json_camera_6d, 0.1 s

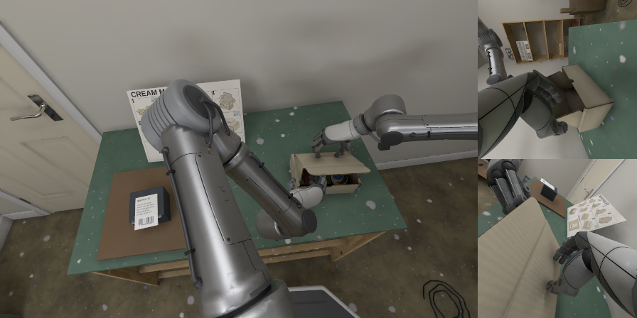R 313 -17 813, 6 53 85, -99 -10 13, 46, tips 14 20 134, 25 81 136, 7 82 135, -11 82 131. L 209 72 748, 5 -45 89, -99 8 10, 43, tips 13 -20 134, 25 -78 135, 6 -78 135, -11 -79 132. Base. Camera 823, -6 -54 -84
{"right": {"position": [0.313, -0.017, 0.813], "rotation": [-0.150, 0.844, -0.515, -0.987, -0.095, 0.132], "gripper": 0.046, "thumb": [0.014, 0.020, 0.134], "index": [0.025, 0.081, 0.136], "middle": [0.007, 0.082, 0.135], "ring": [-0.011, 0.082, 0.131]}, "left": {"position": [0.209, 0.072, 0.748], "rotation": [0.112, 0.891, 0.439, -0.992, 0.076, 0.098], "gripper": 0.043, "thumb": [0.013, -0.020, 0.134], "index": [0.025, -0.078, 0.135], "middle": [0.006, -0.078, 0.135], "ring": [-0.011, -0.079, 0.132]}, "base": [0.000, 0.000, 0.000]}

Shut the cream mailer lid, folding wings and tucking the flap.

{"right": {"position": [0.313, -0.003, 0.820], "rotation": [-0.152, 0.842, -0.518, -0.987, -0.098, 0.131], "gripper": 0.046, "thumb": [0.013, 0.020, 0.134], "index": [0.025, 0.082, 0.136], "middle": [0.007, 0.082, 0.136], "ring": [-0.011, 0.082, 0.131]}, "left": {"position": [0.192, 0.078, 0.740], "rotation": [0.094, 0.957, 0.276, -0.993, 0.072, 0.089], "gripper": 0.041, "thumb": [0.014, -0.022, 0.134], "index": [0.025, -0.078, 0.135], "middle": [0.006, -0.079, 0.135], "ring": [-0.011, -0.078, 0.132]}, "base": [0.000, 0.000, 0.000]}
